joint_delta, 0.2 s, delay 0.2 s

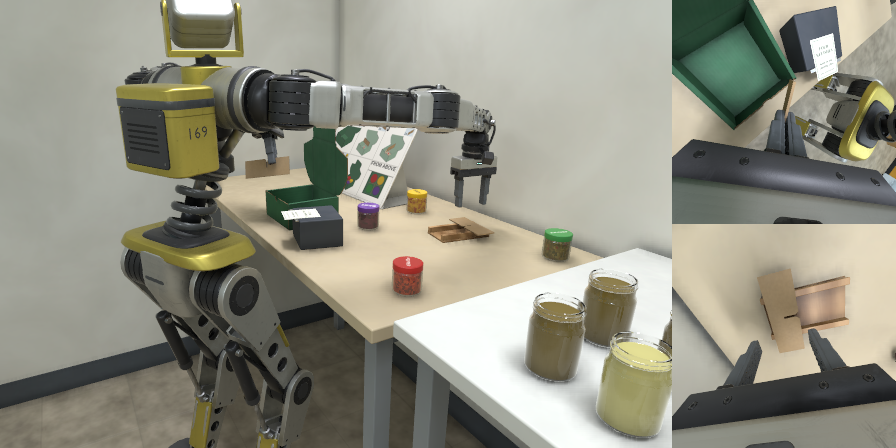R joints 84 42 -96 49 93 -80 132, 566 -395 886, 0 -1 -100, -81 58 0, 65. L joints 94 50 -96 116 116 -71 -10, 335 98 979, -27 -39 -88, -90 -23 37, 2. Torso joints 417. Base. Camera -670 -822 1250, 77 54 -32, 57 -82 0

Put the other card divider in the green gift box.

L494409499457431478403498
